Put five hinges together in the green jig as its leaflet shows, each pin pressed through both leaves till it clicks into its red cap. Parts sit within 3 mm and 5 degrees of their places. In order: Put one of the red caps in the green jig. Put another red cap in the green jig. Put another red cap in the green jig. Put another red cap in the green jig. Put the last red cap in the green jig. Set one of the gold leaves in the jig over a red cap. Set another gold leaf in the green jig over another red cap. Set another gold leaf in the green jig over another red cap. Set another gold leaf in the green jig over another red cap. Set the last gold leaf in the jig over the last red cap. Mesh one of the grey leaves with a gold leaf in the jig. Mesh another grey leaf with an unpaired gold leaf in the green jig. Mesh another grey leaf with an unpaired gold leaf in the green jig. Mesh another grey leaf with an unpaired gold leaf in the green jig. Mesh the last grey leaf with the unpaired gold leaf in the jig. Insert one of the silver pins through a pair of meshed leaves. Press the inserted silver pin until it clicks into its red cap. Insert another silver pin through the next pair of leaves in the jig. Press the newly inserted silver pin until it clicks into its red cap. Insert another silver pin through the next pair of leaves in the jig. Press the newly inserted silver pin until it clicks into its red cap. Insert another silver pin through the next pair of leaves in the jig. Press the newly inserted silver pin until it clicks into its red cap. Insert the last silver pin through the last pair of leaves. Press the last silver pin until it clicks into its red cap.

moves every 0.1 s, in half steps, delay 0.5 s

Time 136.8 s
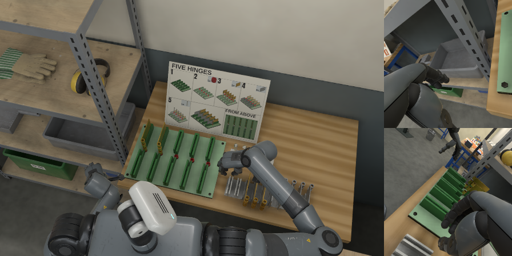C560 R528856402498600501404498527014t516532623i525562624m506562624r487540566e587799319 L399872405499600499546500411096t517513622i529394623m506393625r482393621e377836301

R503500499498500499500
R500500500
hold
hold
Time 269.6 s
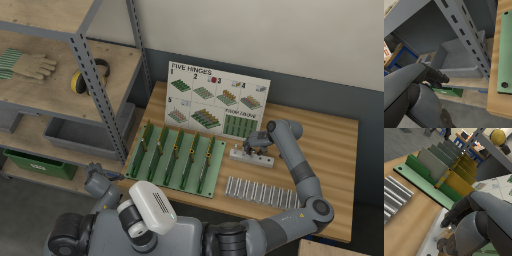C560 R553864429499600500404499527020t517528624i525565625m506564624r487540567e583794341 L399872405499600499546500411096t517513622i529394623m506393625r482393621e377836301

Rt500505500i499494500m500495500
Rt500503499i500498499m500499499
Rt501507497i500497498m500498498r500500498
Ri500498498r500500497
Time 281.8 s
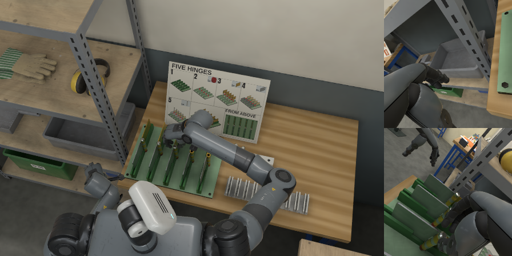C560 R473854434499600500404499526019t517529623i525565624m506565624r487540566e561801368 L399872405499600499546500411096t517513622i529394623m506393625r482393621e377836301

R498502499
hold
Rt500502500i500498500m500498500
Rt500504500i500496500m500495500
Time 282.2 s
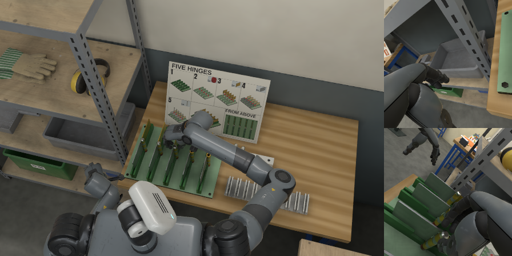C560 R473856434499600500404499526020t517529623i525565624m506565624r487540566e561802368 L399872405499600499546500411096t517513622i529394623m506393625r482393621e377836301

hold
Rt500504500i500496500m500495500
Rt500503500i500496500m500495500
Rt500499500i500496500m500499500
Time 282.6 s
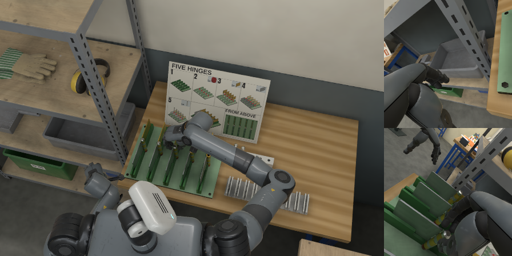C560 R472857434499600500404499526020t517529623i525565624m506565624r487540566e561802367 L399872405499600499546500411096t517513622i529394623m506393625r482393621e377836301

Ri500495500m500501500
Ri500495500
Rt500505499i500500499m500497499
Rt501507499i500499499m500495499r500500498
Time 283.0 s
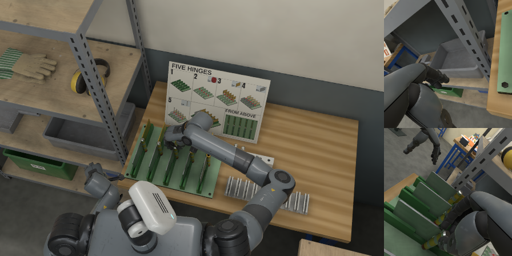C560 R473857434499600500404499526011t517532623i525560624m506560625r487540566e561802367 L399872405499600499546500411096t517513622i529394623m506393625r482393621e377836301

Rt500505499i500501499m500496499r500500497
R500496500i500499499
R500492500t500504499m500496498r500500497
R500488500t500505499i500498500r500500497
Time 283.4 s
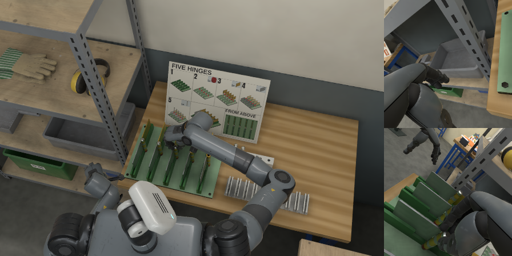C560 R472857434499600500404499526011t517531623i524556625m506560625r487540566e561802367 L399872405499600499546500411096t517513622i529394623m506393625r482393621e377836301

R500490500
R500494500r500501498
Rt500499500i500501500m500499500
Rt501500500i500501500m500499500r500501499
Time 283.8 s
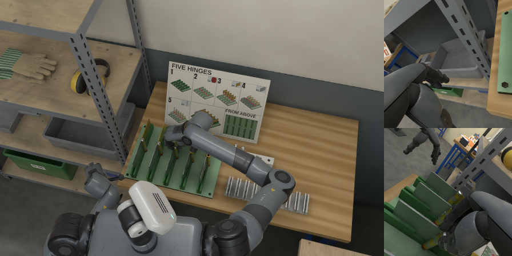C560 R472856434499600500404499526008t517533623i524557624m506559625r487540564e561802367 L399872405499600499546500411096t517513622i529394623m506393625r482393621e377836301

Rt500501500i500499500m500499500
Rt500503500m500498500
Rr500501499
hold
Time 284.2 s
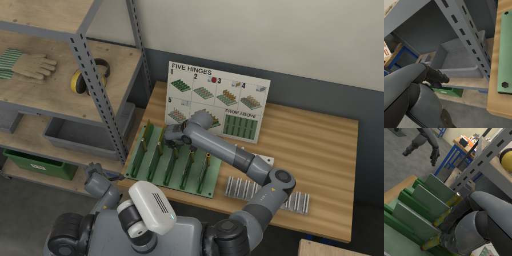C560 R472855434499600500404499526001t517538622i524555624m506556623r487541561e561801368 L399872405499600499546500411096t517513622i529394623m506393625r482393621e377836301

Rt500501499
R501490498t500498500i500503500m500502500r500499501
R503478499t500492501i501508501m500507501r500499504
R508466501t500489502i501510501m500511501r500499506
